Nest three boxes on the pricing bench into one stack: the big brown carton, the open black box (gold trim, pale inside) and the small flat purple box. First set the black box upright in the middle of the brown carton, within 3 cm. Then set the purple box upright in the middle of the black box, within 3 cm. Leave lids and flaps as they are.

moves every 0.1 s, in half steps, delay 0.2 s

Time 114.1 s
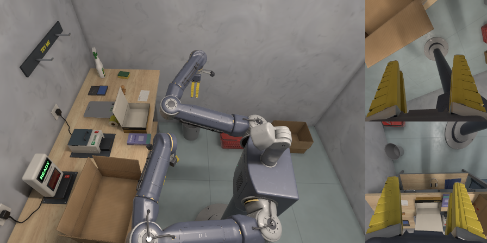C551 R519735510500600500485500401110e483697435 L481739370500600500548500588110e469684285

hold
R516498500501502496500
R545498498505506487500
R575496497508512480500
R598494498510516473500
R608490496511516469500
R608482489510516465500
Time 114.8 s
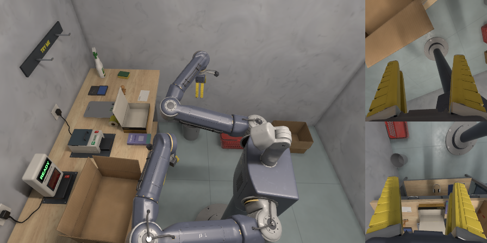C551 R531734510511599504480506402110e482701437 L481739370500600500548500588110e470684285

R606476486510516465500
R605472484510516465500
R600466481510516465500
R595460474510516463500
R587454469510518463500
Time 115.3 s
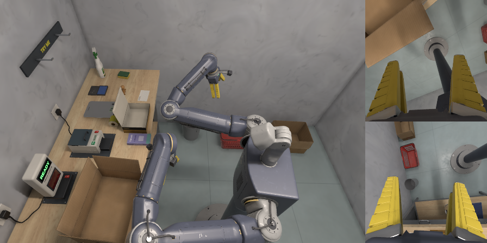C551 R559728507540591510470523408110e482713444 L481739370500600500548500588110e469684285

R583450466510516463500e510546533
R580448463508516463500
R575444460508516463500
R566440458508516463500
R559436452506518464500
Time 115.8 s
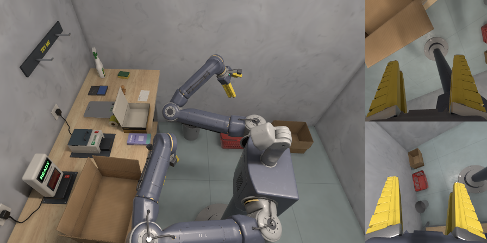C551 R582716498568573509467541415110e485725454 L481739370500600500548500588110e469684285

R549434447506518464500
R545434446506518464500
R538430444506518464500
R530430442506518464500
R520430438504518464500
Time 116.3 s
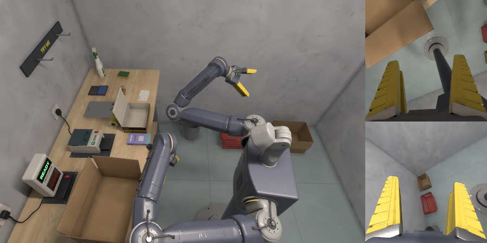C551 R594700486586550503470555422110e490735464 L481739370500600500548500588110e469684285

R511432434504518464500
R503432432504520464500e524534531
R494434431504520464500
R488436431504522464500
R481438428504522466500
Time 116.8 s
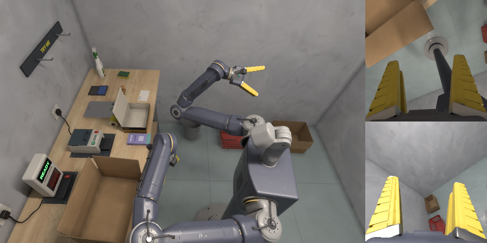C551 R599680467598519489479569430110e496742473 L481739370500600500548500588110e469684285

R473442428504522466500
R462446427504524466500
R454452426504524466500
R446456428504524466500
R440462428505526468500
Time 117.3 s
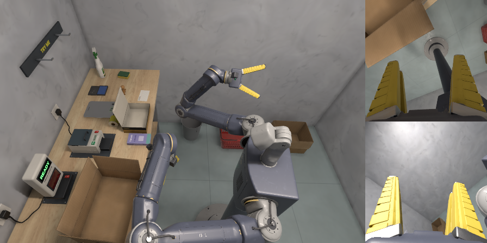C551 R593666450596493473487576436110e503748482 L481739370500600500548500588110e470684285

R434468429507526470497
R428476430507526470500
R423482432507528470493
R419488435507528470500
R415496435510528471489
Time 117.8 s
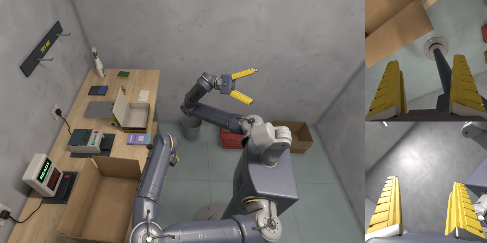C551 R575657429581468451498582443110e511754490 L481739370500600500548500588110e469684285

R409504437512528473500
R404510442512528473496
R404518448512528473500
R402528451515530474500
R426524466512524481500
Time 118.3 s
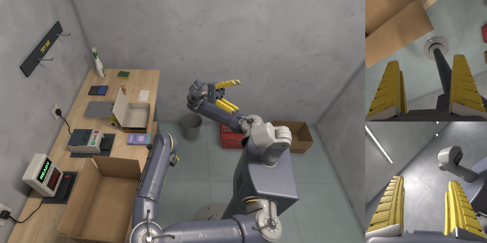C551 R552657413557456431506586450095e521756499 L481739370500600500548500588110e469684285

R464512486506512490500
hold
hold
R493502497501502498495
R460518485506512490500
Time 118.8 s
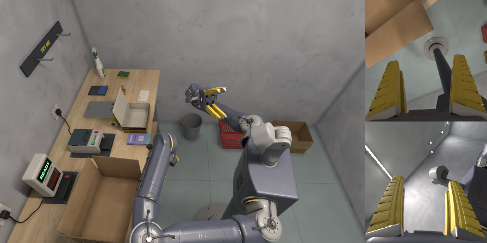C551 R540661407543455422510588454095e528756505 L481739370500600500548500588110e470684285

R424536472512520483491
R405550471515526478500
R401556474519526477487
R403560481519526477500
R403564488521528477494
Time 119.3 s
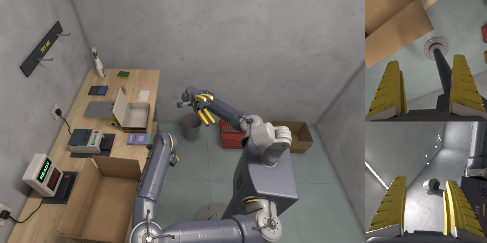C551 R524669402525457413516590460083e534754510 L481739370500600500548500588110e469684285

R406568495521526477500
R408568501522526479495
R407570507524526478500
R409570513524526478495
R412572520524526478500
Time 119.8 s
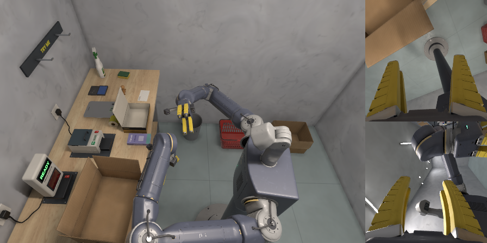C551 R499687400497472404527592472073e543746518 L481739370500600500548500588110e469684285

R412572527526526478494
R413572532526524478500
R416570536526524478495
R417570542526524480500
R420570545524524480495
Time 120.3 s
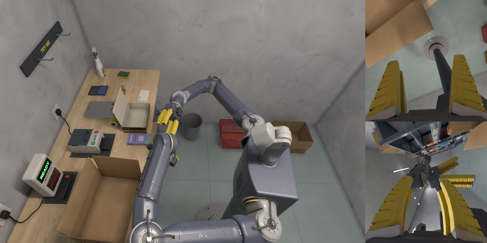C551 R476706406473495404540590484061e549734523 L481739370500600500548500588110e469684285

R423570549524524478500
R426570552526522478495
R429570557526522478500
R432572559526522478497
R436572562525522476500
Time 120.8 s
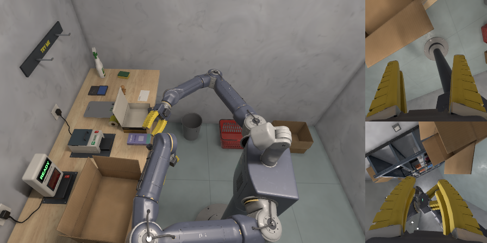C551 R455724419456522413555583494050e548722524 L481739370500600500548500588110e469684285

R441572565526520478500
R448574568526520478500
R453574571526520478500
R457574572528518477500
R462574575528518477497
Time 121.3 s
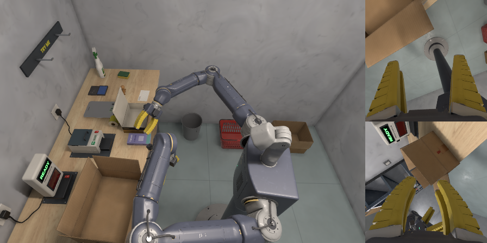C551 R439744436449550430570571499048e544715522 L481739370500600500548500588110e470684285

R469574577528518477500
R478572581528516477500
R485568586527516475500
R490564589530516477500
R494562590530516477500
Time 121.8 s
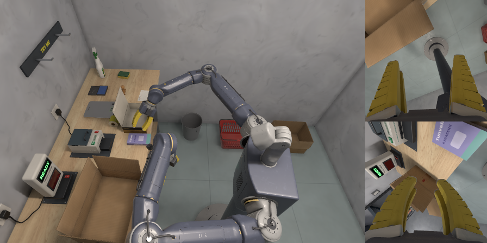C551 R431763457453574452584554502046e538710518 L481739370500600500548500588110e470684285

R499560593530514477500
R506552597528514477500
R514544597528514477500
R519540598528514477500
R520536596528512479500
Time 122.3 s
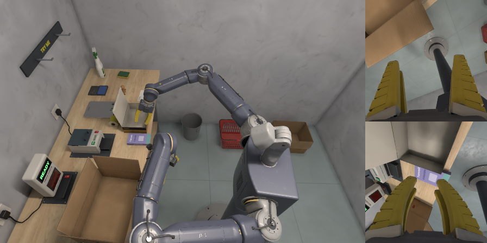C551 R431779482466592479594535501046e533707515 L481739370500600500548500588110e470684285

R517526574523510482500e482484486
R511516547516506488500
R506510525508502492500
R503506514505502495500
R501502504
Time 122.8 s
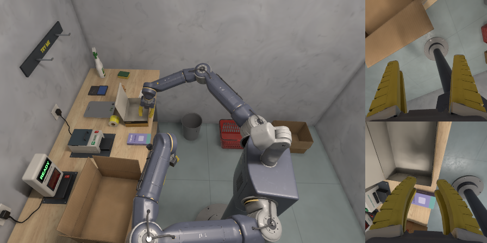C551 R435786502479598499598521498046e529704512 L481739370500600500548500588110e470684285

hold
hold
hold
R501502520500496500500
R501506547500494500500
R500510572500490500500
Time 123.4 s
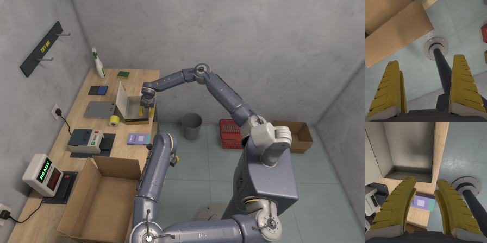C551 R435786503481598500598519497046e529703511 L481739370500600500548500588110e469684285

R500512580500488500497
R500524572500490502500
R500540553500494502492
R500552527
R500556508500500500461
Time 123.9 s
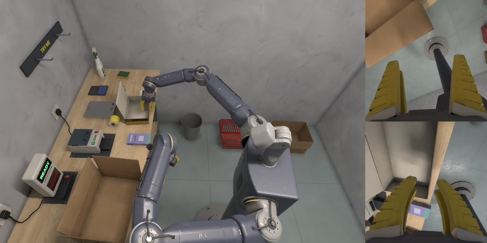C551 R435789520481598499598519506045e529709513 L481739370500600500548500588110e469684285

R500552500
R500544500
R500526498
hold
R500502500
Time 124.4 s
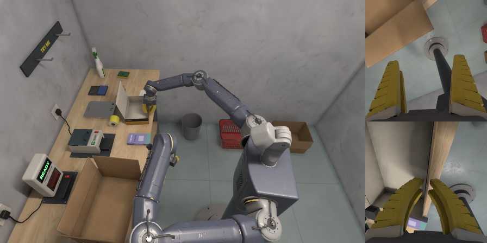C551 R435803523481598498598519507008e527717512 L481739370500600500548500588110e470684285

hold
hold
R500476500501500506500
R499446496500498510500
R497414486499496513500
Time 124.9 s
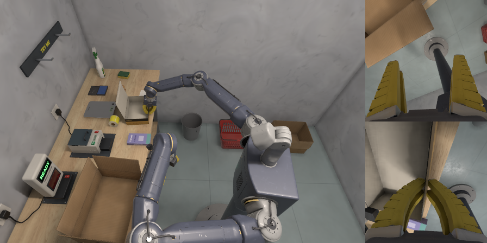C551 R435804523481598498598519507001e527717512 L481739370500600500548500588110e470684285

R494398473499492513500e532446515
R492398455498484509500e520444506
R492404438499476502500
R488412431500474500500
R487412427500474500500
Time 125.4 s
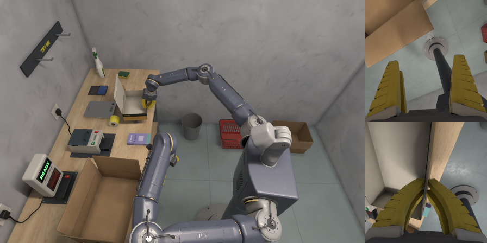C551 R434783518472596496595528513001e535706516 L481739370500600500548500588110e469684285

R490412429500474500500
R490414429500474500500
R486418423498474500500
R487422417498474500500
R486430413500472500500
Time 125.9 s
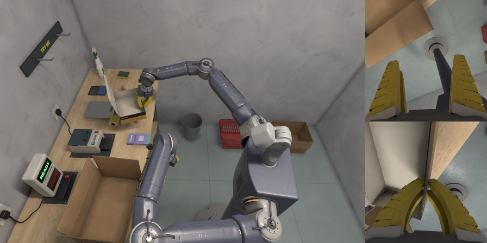C551 R431759499474596490589528536001e533694512 L481739370500600500548500588110e469684285

R485438409500472500500
R486448403498472500500e469464462
R484456397498474500500
R483466393500474500500
R483476391500474500500
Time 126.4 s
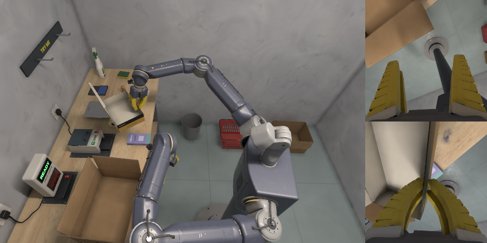C551 R428742475478596483577528557001e525684503 L481739370500600500548500588110e470684285

R483486391499474502500
R484494389499476502500
R484500389498476500500
R482500389498476500500
R482500389498476500500
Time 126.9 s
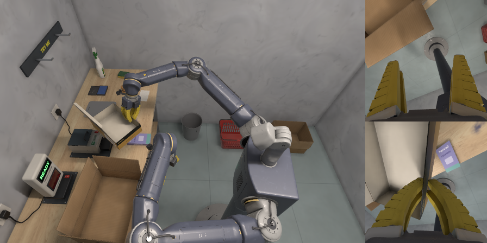C551 R423736446482596479562528574001e514679491 L481739370500600500548500588110e469684285

R483500389498476500500
R484502389499476502500
R482500389499478502500
R484500389498478500500
R482502389500476500500
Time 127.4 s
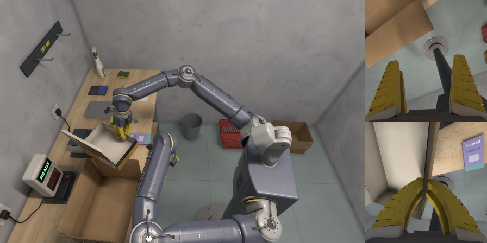C551 R419737416488596475544528586001e501680473 L481739370500600500548500588110e470684285

R482502389499476502500
R484500389499476502500
R485500393498478500500
R485500399498480500500
R488500421499484502500
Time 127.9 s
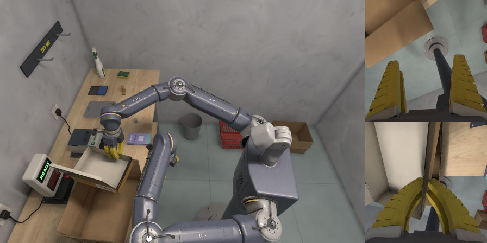C551 R415737386493596473524528593001e490682450 L481739370500600500548500588110e470684285

R491500445500488502500
R495500470
R496500484498496500500
R499498494
hold
